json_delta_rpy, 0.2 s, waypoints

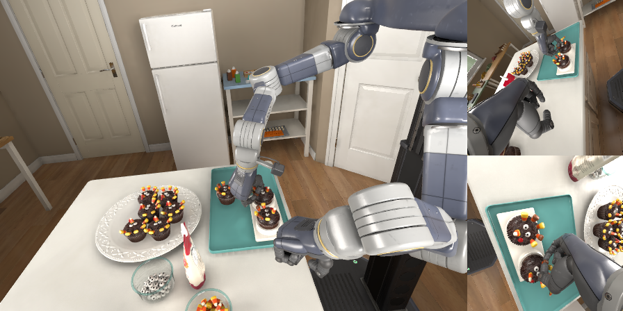R 444 48 62, -39 -49 -78, 68 41 -60, 0, tips 17 35 106, 19 54 108, 7 44 66, -10 41 59, -21 41 54. L 391 353 147, 1 0 -100, -58 81 0, 9, tips 18 -30 106, 18 -65 108, 7 -43 74, -10 -40 66, -22 -39 59. Base. Camera 495 651 575, 1 -86 -52, -99 5 -10

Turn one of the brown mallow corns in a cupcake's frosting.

{"right": {"position": {"x": 0.3, "y": -0.2, "z": -0.1}, "rotation": {"roll": 6.1, "pitch": 3.3, "yaw": 2.2}, "thumb": {"thumb_x": 0.3, "thumb_y": 2.2, "thumb_z": -1.1}, "index": {"index_x": 0.3, "index_y": -2.8, "index_z": -1.4}, "middle": {"middle_x": 0.0, "middle_y": 0.0, "middle_z": -0.1}, "ring": {"ring_x": -0.2, "ring_y": 0.2, "ring_z": 0.0}, "little": {"little_x": 0.5, "little_y": 0.0, "little_z": -0.3}}, "left": {"position": {"x": -0.1, "y": -0.4, "z": 0.2}, "rotation": {"roll": 0.1, "pitch": 0.0, "yaw": 0.2}, "grip": 0.10, "thumb": {"thumb_x": 0.0, "thumb_y": -0.1, "thumb_z": 0.0}, "index": {"index_x": 0.1, "index_y": -0.1, "index_z": 0.8}, "middle": {"middle_x": 0.0, "middle_y": -0.2, "middle_z": -0.4}, "ring": {"ring_x": -0.1, "ring_y": 0.1, "ring_z": 0.0}, "little": {"little_x": 0.7, "little_y": 0.5, "little_z": 0.0}}, "base": {"forward": -0.2, "left": 0.3, "turn_left": 0.0}}
